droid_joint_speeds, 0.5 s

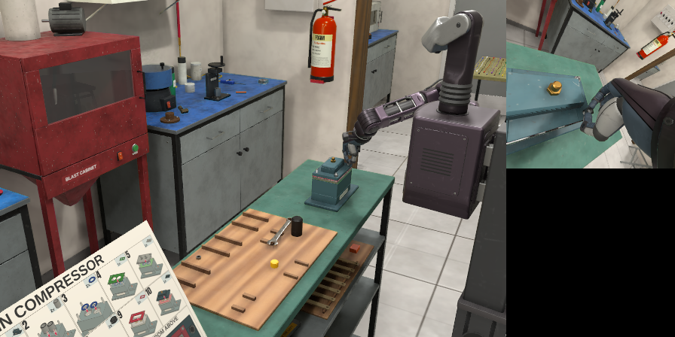R joints 97 77 -117 120 43 -71 96, 446 -359 120, -1 1 -100, 77 -64 -1, 3, tips 15 27 91, 15 49 92, 5 38 54, -9 35 48, -18 35 43. Torso joints 736. Base. Camera -214 1130 775, 54 -75 -39, -81 -58 0

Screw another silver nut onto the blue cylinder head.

[-0.02, -0.01, 0.00, -0.01, -0.02, 0.01, 0.01, 1.00, 0.000, 0.000, 0.000, 0.000, 0.000, 0.000, 0.000, 0.000, 0.000, 0.000, 0.000, 0.000, 0.000, 0.000, 0.000, 0.000, 0.000, 0.000, 0.000]
